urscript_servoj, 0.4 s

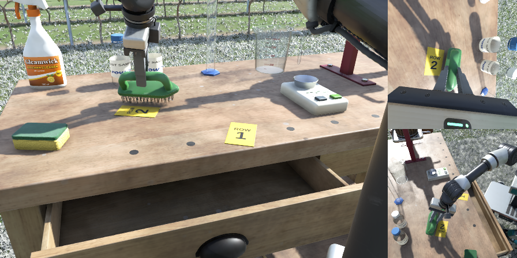R joints -59 59 12 43 -24 58 -42, 408 678 959, 32 26 -91, 84 36 40, 25. Torso joints 153. Camera -245 177 1230, 78 42 -46, 47 -88 0
servoj([-1.0366, 1.0305, 0.2079, 0.7435, -0.4188, 1.0118, -0.7312])
rq_move(205)
set_torso([0.153])

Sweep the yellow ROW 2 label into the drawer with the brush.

servoj([-1.0371, 1.0259, 0.2072, 0.7683, -0.4194, 0.9926, -0.7230])
rq_move(254)
